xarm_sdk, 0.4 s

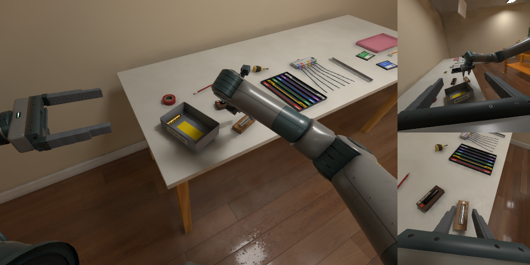R 724 -28 77, 51 -31 -80, -51 -86 0, 51. L 421 337 284, 64 -76 -12, -77 -64 -1, 128. Camera 130 21 605, 64 15 -75, 24 -97 0
right.set_servo_cartesian([724.1, -28.4, 76.7, 179.7, -36.8, -30.8])
right.set_gripper_position(339)
left.set_servo_cartesian([421.3, 336.6, 283.8, -176.3, -83.1, -53.8])
left.set_gripper_position(850)

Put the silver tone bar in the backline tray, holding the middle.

right.set_servo_cartesian([728.1, -30.5, 72.1, 180.1, -36.4, -30.9])
right.set_gripper_position(286)
left.set_servo_cartesian([421.3, 336.8, 283.8, -175.7, -83.1, -54.4])
